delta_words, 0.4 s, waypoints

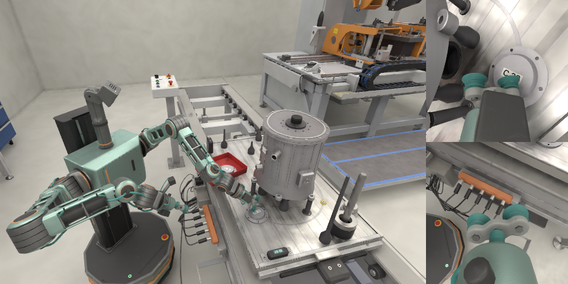R -133 715 680, 55 72 42, 76 -23 -61, 40. L 198 789 759, 79 59 -16, -57 63 -53, 40. Camera 830, 0 51 86, 100 1 0

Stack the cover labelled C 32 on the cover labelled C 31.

R right 2 down 1 tipaway 0 L left 32 away 34 tipnear 1 ccw 8 tipleft 6
